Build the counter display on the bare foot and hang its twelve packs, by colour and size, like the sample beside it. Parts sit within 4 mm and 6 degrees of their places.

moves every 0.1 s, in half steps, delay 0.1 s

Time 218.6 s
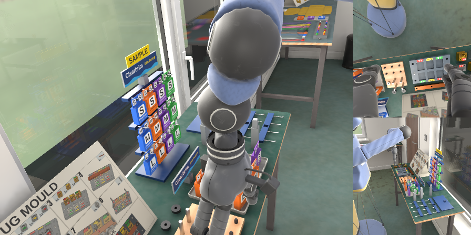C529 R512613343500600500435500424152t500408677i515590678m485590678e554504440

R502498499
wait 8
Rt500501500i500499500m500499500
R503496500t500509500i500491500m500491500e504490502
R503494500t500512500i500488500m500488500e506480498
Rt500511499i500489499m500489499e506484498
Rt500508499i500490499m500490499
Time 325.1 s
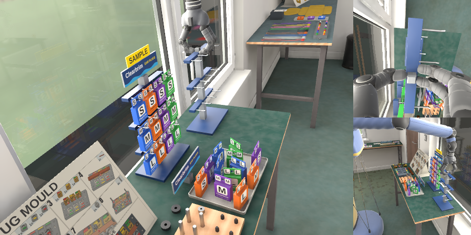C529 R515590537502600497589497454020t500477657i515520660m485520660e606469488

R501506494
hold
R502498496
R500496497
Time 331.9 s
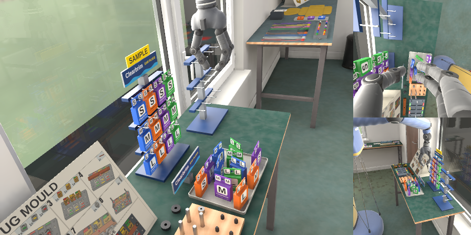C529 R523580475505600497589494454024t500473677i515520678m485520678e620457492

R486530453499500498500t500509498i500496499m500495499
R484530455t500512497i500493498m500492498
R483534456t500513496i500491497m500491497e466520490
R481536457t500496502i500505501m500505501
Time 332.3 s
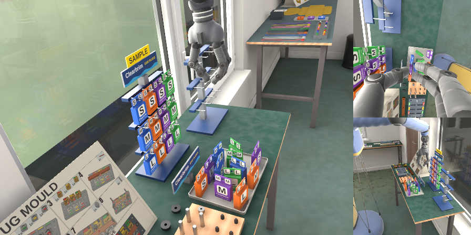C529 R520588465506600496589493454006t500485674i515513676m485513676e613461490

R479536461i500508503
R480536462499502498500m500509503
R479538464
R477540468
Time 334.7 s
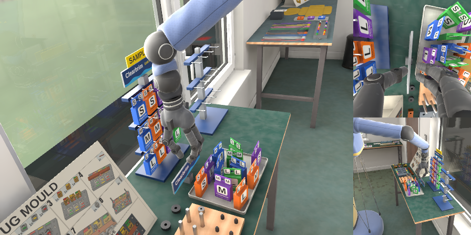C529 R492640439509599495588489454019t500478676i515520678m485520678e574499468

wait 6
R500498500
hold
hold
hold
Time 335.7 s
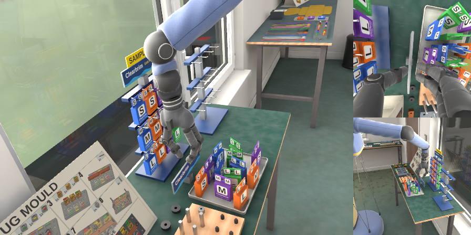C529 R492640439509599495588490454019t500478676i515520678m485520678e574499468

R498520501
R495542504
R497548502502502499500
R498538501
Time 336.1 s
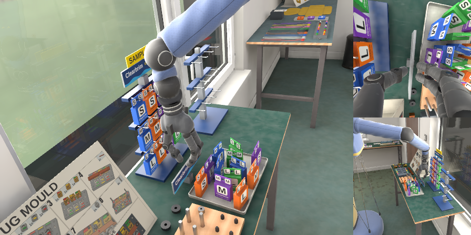C529 R491647440509599495588489454019t500478676i515520678m485520678e573502466

R500522497
hold
hold
Rt500503501i500495500m500495500
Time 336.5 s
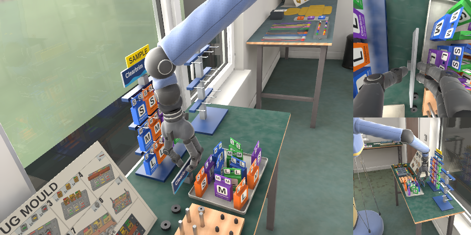C529 R491651440510599495588489453019t500478676i515520678m485520678e572506464

Rt500504501
Rt500505500i500494500m500494500
Rt500506500i500494500m500494500
Rt500506500i500494500m500494500
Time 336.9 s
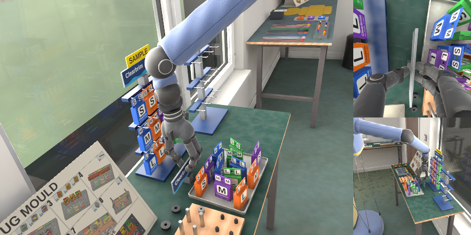C529 R491651440509599495588489453010t500483677i515515678m485515678e572506465

Rt500506500i500494500m500494500
R502494499t500501499i500499499m500499499
R502478499t500506497i500495498m500495498
R500462497t500511495i500492496m500492496
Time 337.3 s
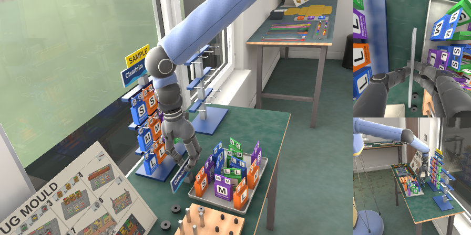C529 R491650440509599495588489453003t500486677i515512679m485511679e572506465

R500456497t500514493i500489495m500489495
R500462497t500513494
R500476497t500513494
hold
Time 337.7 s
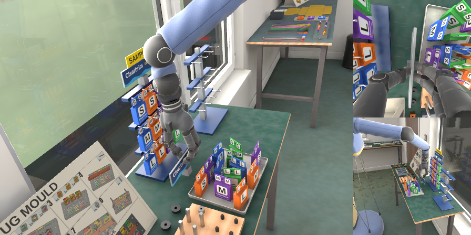C529 R491642440509599496588490453001t500487676i515510678m485510678e574501467

hold
hold
R512468513e511478512
R522438531e530456528
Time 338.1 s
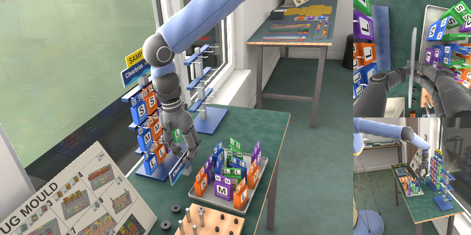C529 R492642440510599495588489453001t500487676i515511678m485510678e574501467

R529418541e537448535
R533412543e542444534
R531410547500498500500
R530410548
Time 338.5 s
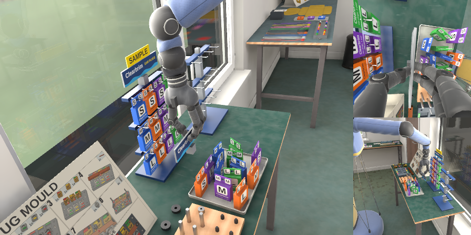C529 R498624450509600496588490453001t500487676i515511678m485510678e582489475

R531412549
R530412552
R530416555
R527418557500500500500
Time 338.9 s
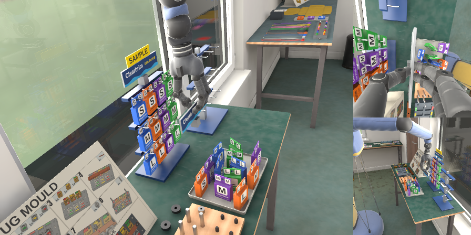C529 R504606462508600496588491454001t500487676i515511678m485510678e593477482

R526420560e539454516
R524420564e530434508
R524424567502500499500e520428500
R522424571e523442501
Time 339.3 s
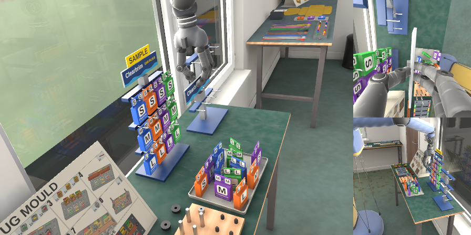C529 R510589476508600495588491454001t500487676i515511678m485510678e603464486

R520426572e524458502
R519430575e521468502
R517434579502498499500e514472499
R514438581e508476497
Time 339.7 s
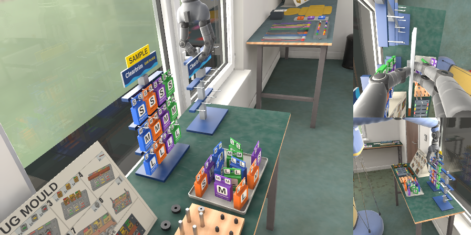C529 R514574493508600496588491454001t500487676i515511678m485510678e610453487

R509444585503500500500e499480496
R507454589e490486493
R502462592
R497468596
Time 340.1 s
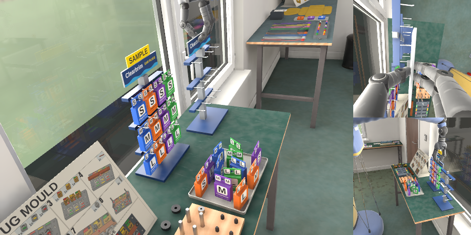C529 R516563513507600496588492454001t500487676i515510678m485510678e611447487

R496474597
R495480592503498500500
R499496567
R501512539503500500500
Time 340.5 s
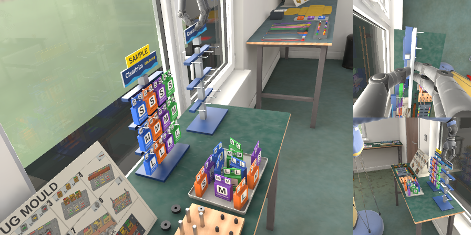C529 R515559534507600496589492455001t500487676i515510678m485510678e603448483

R502512513
hold
R501496494
hold
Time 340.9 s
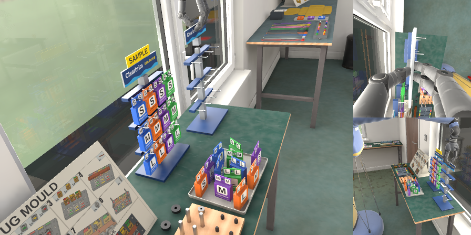C529 R515561538507600497589492454001t500487676i515510678m485510678e600450482

hold
hold
hold
hold
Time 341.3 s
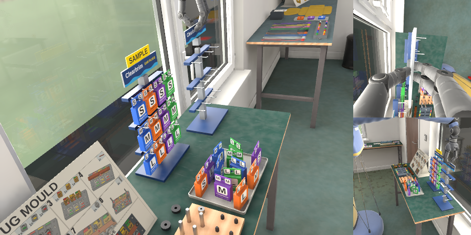C529 R515561538507600497589492454001t500487676i515510678m485510678e600450482

hold
hold
hold
R503496493
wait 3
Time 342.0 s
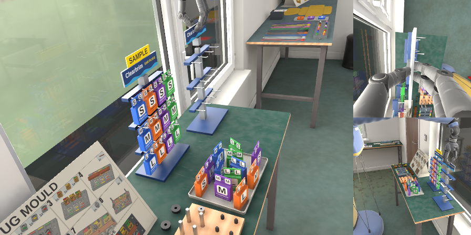C529 R515561537507600497589492454001t500487676i515510678m485510678e601450483

R502498496
R502502496
R502506496
R502508496
R501508494
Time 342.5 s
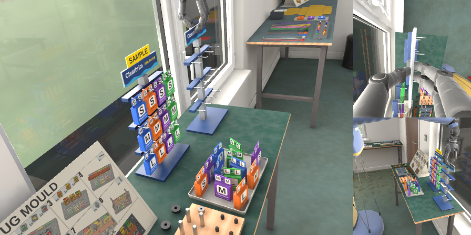C529 R515563537507600497589492454001t500487676i515510678m485510678e601451483

R499508496
R500508497498500501500
R502508496
R504508495
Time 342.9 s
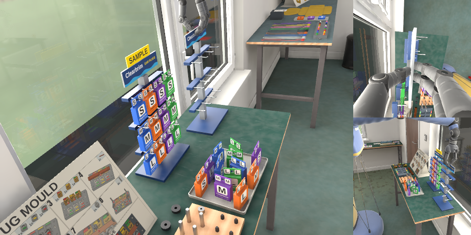C529 R515565538507600496589492454001t500487676i515510678m485510678e600452483

R502508496
R501508494
R501508494
R502506496
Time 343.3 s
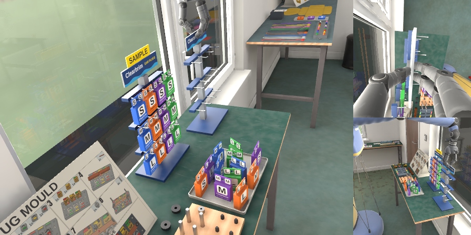C529 R515568537507600496589492455001t500487676i515510678m485510678e600454483

R502506496
R502506496
R501504494
R501496494
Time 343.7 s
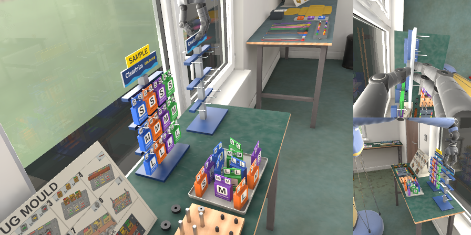C529 R515570537507600496589492454001t500487676i515510678m485510678e600455483

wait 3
R502496496
hold
Rt500511495i500491496m500490496
Rt500505498i500496498m500496498
Rt500499500i500501500m500501500
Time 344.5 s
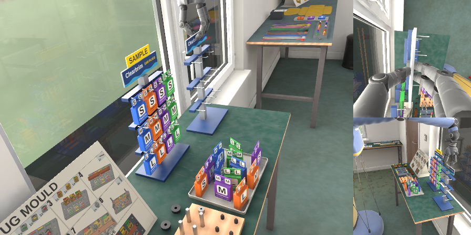C529 R515570537507600496589492455001t500487676i515511678m485510678e600455484

Rt500498500i500502500m500502500
Rt500497500i500503500m500503500
Rt500496500i500504500m500504500
Rt500495500i500505500m500505500
Rt500497500
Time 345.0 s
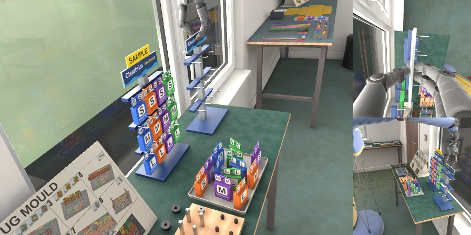C529 R515570537507600496589492455009t500483676i515515678m485515678e600455484

Ri500503500m500503500
hold
Rt500501500i500499500m500499500
R503472493t500502499i500498499m500498499
R502440489500502500500t500501500i500499500m500499500
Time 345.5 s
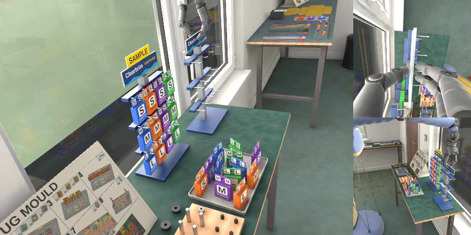C529 R515570537507600496589492455015t500481676i515518678m485518678e600455484

R505428466500512500500t500502500i500499500m500499500
R510442439500524500500t500504499i500497499m500497499e523456501
R511482420499530498500t500500501i500500501m500500501e531474505
R512524410499530498500i500501500m500501500
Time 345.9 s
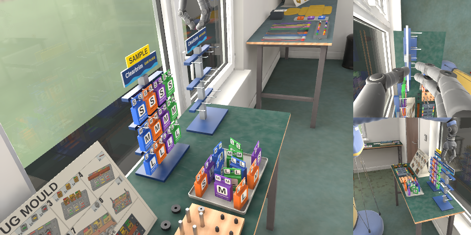C529 R516558531506600496584493447010t500483676i515516678m485516678e607446484

R509552407497530500500t500498501
R508556408497530500500
R509556407497530500500
R509552407497530500500
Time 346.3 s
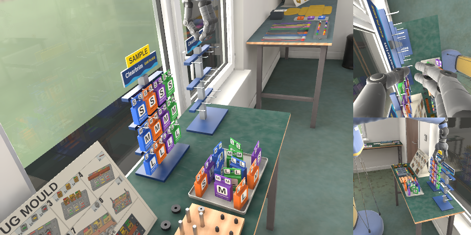C529 R518566512505600494570492429012t500482677i515517678m485517678e615449488

R511550406497530500500e517538513
R512550407497528500500
R511552406497528500500
R510554409497530500500
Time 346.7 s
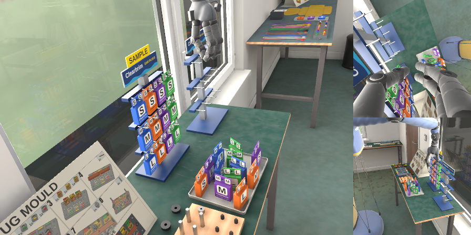C529 R520578492504600493552492415012t500482677i515517678m485517678e620457492

R510554409497530500500
R510554409497530500500
R510554409498530501500e501542504
R512556410498528501500
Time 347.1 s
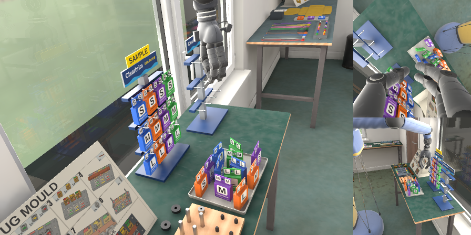C529 R522591472503600491531491406012t500482677i515517678m485517678e621467493

R510560411497528500500
R510562414497530500500
R509564417497530500500
R510566419498530501500
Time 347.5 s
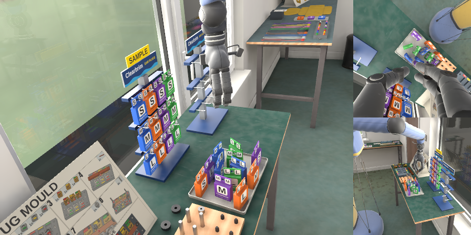C529 R525604453500599490510490401012t500482677i515517678m485517678e618477493

R509568420498530501500e483556493
R510568421498528501500e484556492
R508570423498528501500e482564488
R509574427497528500500e483566487
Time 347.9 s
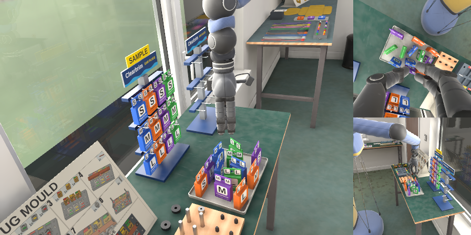C529 R527620436498599489487489401012t500482677i515517678m485517678e614489491

R506568444498520501500e491572487
R505560469500510500500e500566490
R502538489e504540495
R500512497498502501500e504512499
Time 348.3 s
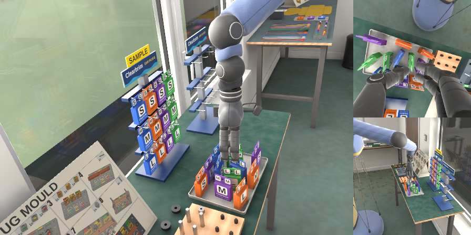C529 R528635425497599489472489405012t500482677i515517678m485517678e611503488

Re506504501
R502498496501500502500
hold
R500498497
